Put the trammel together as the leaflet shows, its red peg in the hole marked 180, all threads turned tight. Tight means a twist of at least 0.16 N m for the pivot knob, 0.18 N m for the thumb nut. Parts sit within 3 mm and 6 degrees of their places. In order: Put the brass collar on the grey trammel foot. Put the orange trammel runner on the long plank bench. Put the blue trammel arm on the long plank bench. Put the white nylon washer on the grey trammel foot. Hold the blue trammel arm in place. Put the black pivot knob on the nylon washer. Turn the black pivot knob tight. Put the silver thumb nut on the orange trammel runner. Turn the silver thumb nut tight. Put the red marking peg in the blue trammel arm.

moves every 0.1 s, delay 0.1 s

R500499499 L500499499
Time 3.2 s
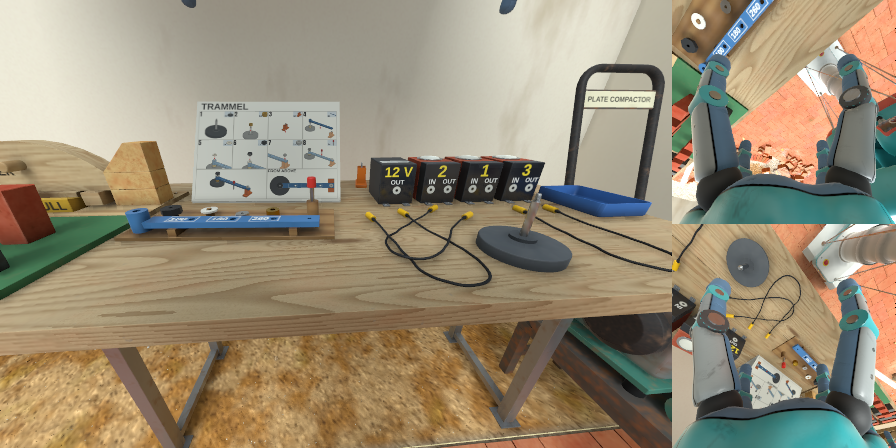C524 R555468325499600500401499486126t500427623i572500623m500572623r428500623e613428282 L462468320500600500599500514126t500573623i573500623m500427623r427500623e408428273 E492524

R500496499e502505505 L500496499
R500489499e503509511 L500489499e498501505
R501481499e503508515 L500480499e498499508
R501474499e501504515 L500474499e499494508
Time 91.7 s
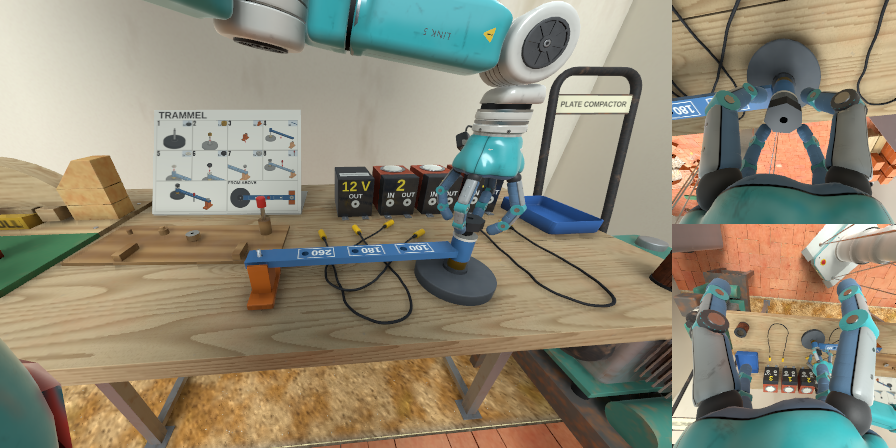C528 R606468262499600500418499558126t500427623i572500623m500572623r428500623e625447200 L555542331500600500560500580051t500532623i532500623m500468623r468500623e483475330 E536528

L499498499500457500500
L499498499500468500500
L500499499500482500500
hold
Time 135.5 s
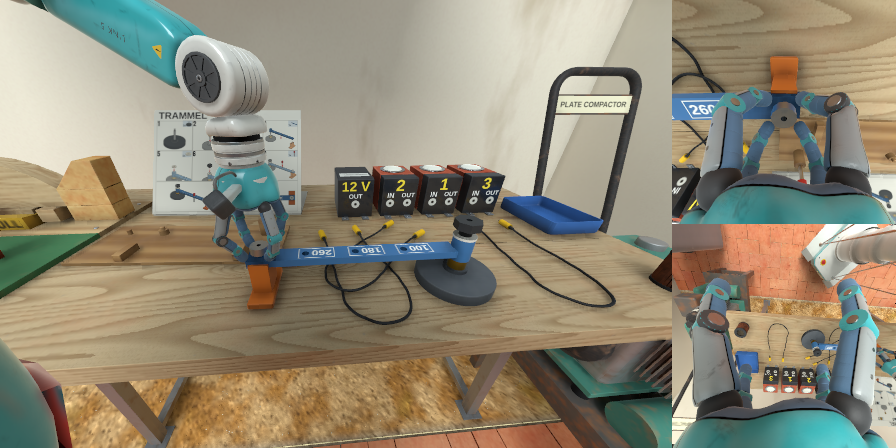C528 R606468262499600500418499558126t500427623i572500623m500572623r428500623e625447200 L472550325500600500450500413038t500526623i526500623m500474623r474500623e408462335 E536528

L500498499500446500500
L500498499500446500500
L499499500500446500500
L499499500500446500500
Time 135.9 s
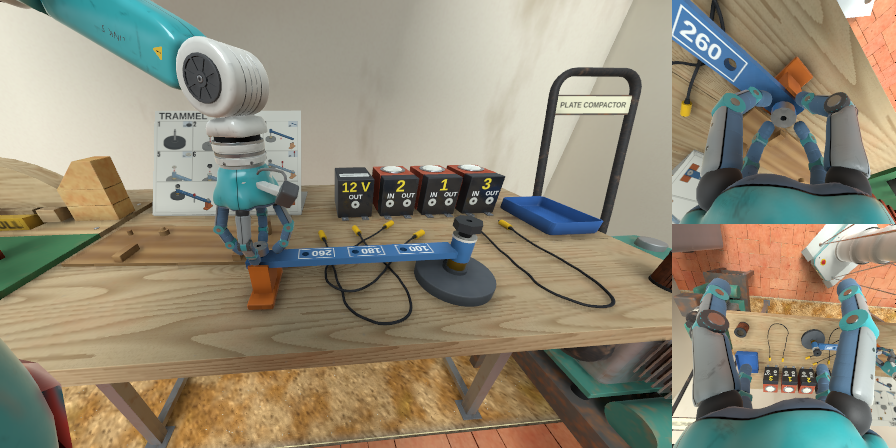C528 R606468262499600500418499558126t500427623i572500623m500572623r428500623e625447200 L472550325500600500527500404038t500526623i526500623m500474623r474500623e408463335 E536528

L499499499501446500500
L500499499501446499500e499501499
L500499499500446499500
L499498500500446500500
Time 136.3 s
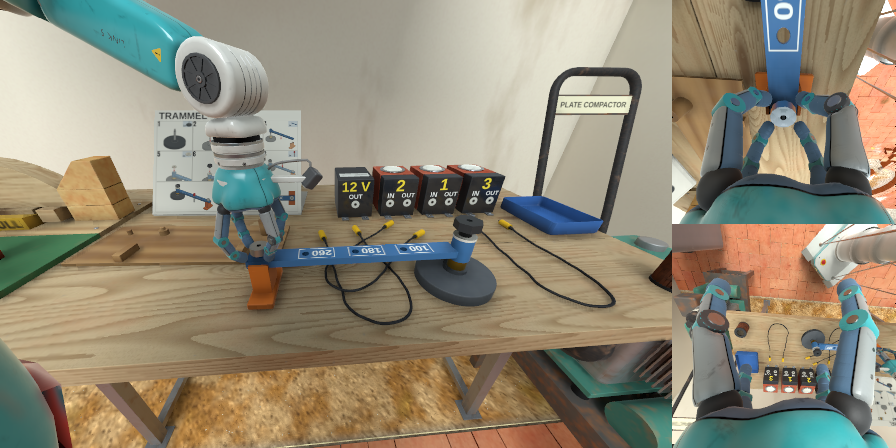C528 R606467262499600500418499558126t500427623i572500623m500572623r428500623e625446200 L472549325500600500588500452038t500526623i526500623m500474623r474500623e407463334 E536528

L499498500500447500500
L500499499500446499500e500502500
L500499499500446500500
L500499499500446500500
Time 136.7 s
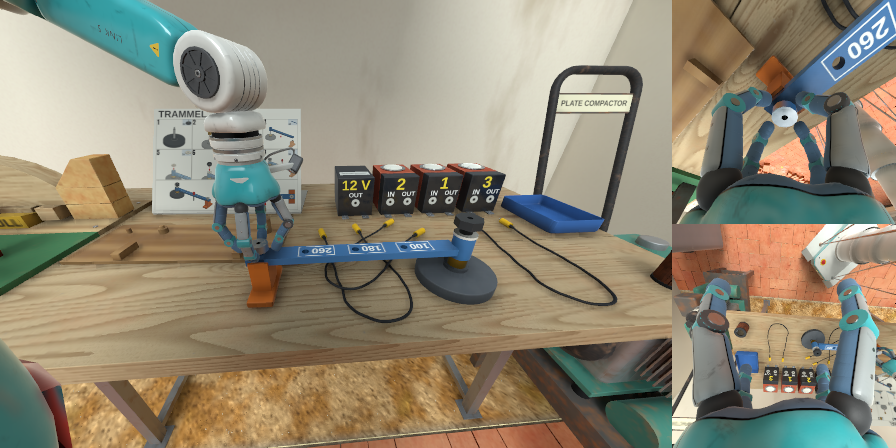C528 R606467262499600500418499558126t500427623i572500623m500572623r428500623e625446200 L472549325500600500596500529038t500526623i526500623m500474623r474500623e407464334 E536528

L499499499501446500500
L499499500501446500500e498502500
L500499500500446499500
L500498499500446499500
